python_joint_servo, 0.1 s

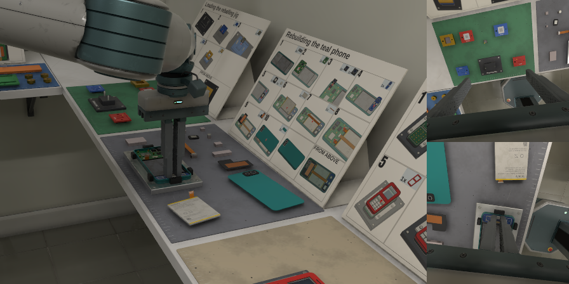R joints 84 47 -100 112 -99 78 -26, 549 -247 854, 0 0 -100, -100 -3 0, 8. L joints 99 48 -86 111 -80 98 -115, 555 247 1073, 0 0 -100, 0 -100 0, 128. Torso joints 712. Base. Camera 228 -1166 1314, 38 85 -38, 92 -39 4
right.servo_j([1.469, 0.829, -1.750, 1.955, -1.735, 1.360, -0.454])
right.gripper.move(0.008)
left.servo_j([1.734, 0.830, -1.494, 1.942, -1.397, 1.713, -2.012])
left.gripper.move(0.128)
torso.move(0.712)
base.move(0.000, 0.000, 0.000)

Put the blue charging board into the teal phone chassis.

right.servo_j([1.458, 0.826, -1.754, 1.949, -1.745, 1.351, -0.455])
left.servo_j([1.734, 0.829, -1.494, 1.941, -1.397, 1.713, -2.013])
